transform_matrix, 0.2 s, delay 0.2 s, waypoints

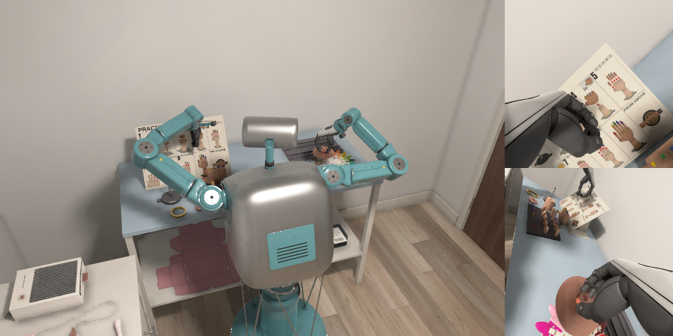R 399 -353 165, 0 0 -100, 76 64 0, 18, tips 15 30 124, 24 63 125, 6 64 125. L 577 213 211, 0 1 -100, -100 -1 0, 21, tips 15 -27 124, 24 -59 126, 6 -67 125. Base. Camera -1064 408 1221, 78 -22 -58, -28 -96 -2
right matrix: -0.645 0.765 -0.003 0.399 0.765 0.645 0.003 -0.353 0.004 -0.001 -1.000 0.165; gripper: 0.018; thumb: 0.015 0.030 0.124; index: 0.024 0.063 0.125; middle: 0.006 0.064 0.125
left matrix: 0.007 -1.000 0.000 0.577 -1.000 -0.007 0.009 0.213 -0.009 0.000 -1.000 0.211; gripper: 0.021; thumb: 0.015 -0.027 0.124; index: 0.024 -0.059 0.126; middle: 0.006 -0.067 0.125
base: 0.000 0.000 0.000

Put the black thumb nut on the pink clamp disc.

right matrix: -0.645 0.764 0.001 0.400 0.764 0.645 -0.001 -0.351 -0.001 0.000 -1.000 0.166; gripper: 0.004; thumb: 0.016 0.038 0.122; index: 0.024 0.060 0.124; middle: 0.006 0.058 0.122
left matrix: -0.009 -1.000 -0.002 0.577 -1.000 0.009 0.006 0.215 -0.006 0.002 -1.000 0.211; gripper: 0.006; thumb: 0.016 -0.038 0.122; index: 0.022 -0.053 0.124; middle: 0.006 -0.062 0.124
base: -0.004 -0.017 -0.017
